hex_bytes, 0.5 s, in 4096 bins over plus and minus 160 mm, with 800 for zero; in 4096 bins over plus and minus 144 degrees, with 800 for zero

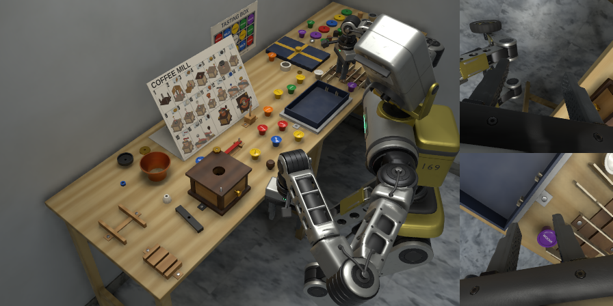R 444 1040 1520, 0 100 0, -20 0 98, 39. L 146 958 730, 0 100 0, -91 0 41, 63. Base. Camera 1140, 0 70 71, 100 0 0

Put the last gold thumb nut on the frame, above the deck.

257B308C68018066B8A598008008008008008006C9800800800
